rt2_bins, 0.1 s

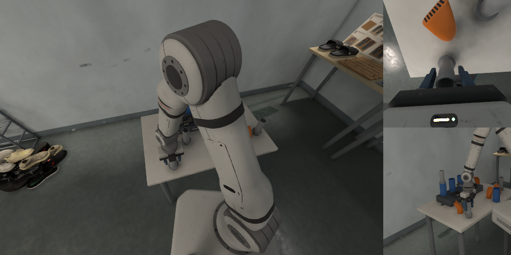R 314 268 76, -1 0 -100, 35 -94 0, 55. Base. Camera -1 155 753, 62 4 -79, 6 -100 0

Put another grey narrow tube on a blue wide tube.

0 128 128 128 128 128 128 195 128 128 128
